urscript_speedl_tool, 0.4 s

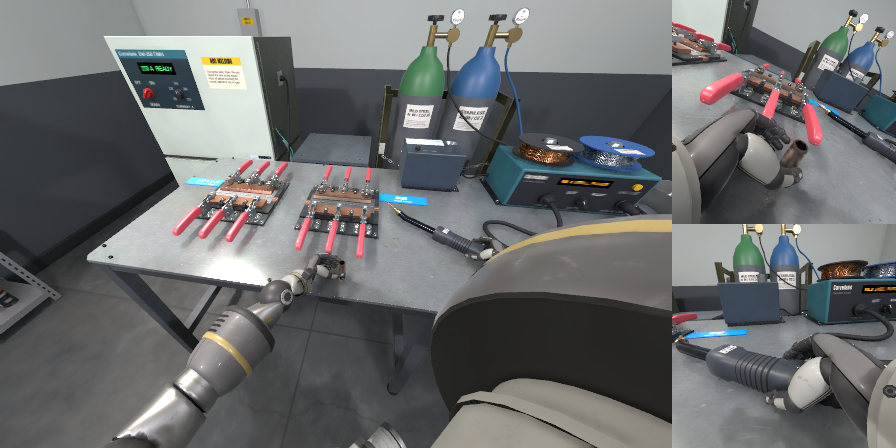R 427 520 493, -48 66 58, 59 -25 77, 34, tips 13 16 104, 18 64 105, 4 61 105, -11 58 102, -23 58 92. L 8 502 406, 88 42 22, 24 0 -97, 34, tips 13 -16 104, 18 -63 105, 3 -63 106, -10 -63 102, -23 -64 92. Head -36 40. Camera 541, 0 64 77, 100 0 0

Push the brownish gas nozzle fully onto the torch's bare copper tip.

speedl(in_tool([0.000, 0.000, 0.000, 0.00, 0.00, 0.00]), a=5) # right
rq_move(194) # right
set_thumb([0.000, 0.000, 0.000]) # right
set_index([0.000, 0.000, 0.000]) # right
set_middle([0.000, 0.000, 0.000]) # right
set_ring([0.000, 0.000, 0.000]) # right
set_little([-0.003, -0.002, 0.000]) # right
speedl(in_tool([0.005, 0.008, 0.011, -0.02, -0.02, 0.01]), a=5) # left
rq_move(146) # left
set_thumb([0.000, 0.000, 0.000]) # left
set_index([0.000, 0.000, 0.000]) # left
set_middle([0.000, 0.000, 0.000]) # left
set_ring([0.000, 0.000, 0.000]) # left
set_little([0.000, 0.000, 0.000]) # left
set_head([0.00, 0.00])
